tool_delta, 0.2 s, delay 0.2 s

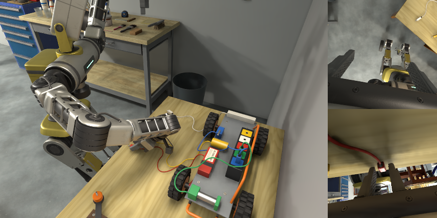R -121 650 607, -68 70 19, -27 0 -96, 26. L -88 229 1064, 0 100 0, -7 0 -100, 110. Base. Camera 669, 0 61 79, 100 0 0

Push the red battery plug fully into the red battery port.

R502501501500500500474 L500500500 B500500500
